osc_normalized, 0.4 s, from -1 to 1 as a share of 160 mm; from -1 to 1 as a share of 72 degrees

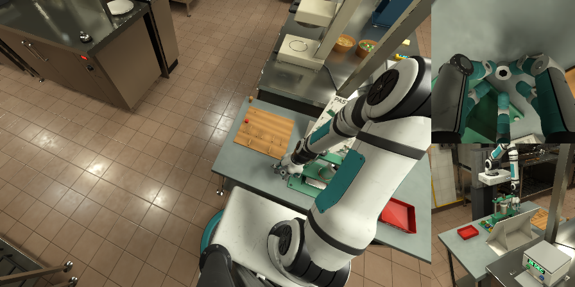R 415 9 50, 0 0 -100, 100 -3 0, 39, tips 0 -28 147, 26 -9 146, 16 22 147, -16 23 146, -27 -9 147. Base. Camera 1 213 890, 43 19 -88, 41 -91 0

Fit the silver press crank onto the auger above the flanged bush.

[0.004, -0.005, -0.135, -0.001, 0.001, -0.037, 0.50, 0.000, 0.000, 0.000, 0.000, 0.000, 0.000, 0.000, 0.000, 0.000, 0.000, 0.000, 0.000, 0.000, 0.000, 0.000, 0.000, 0.000, 0.000]
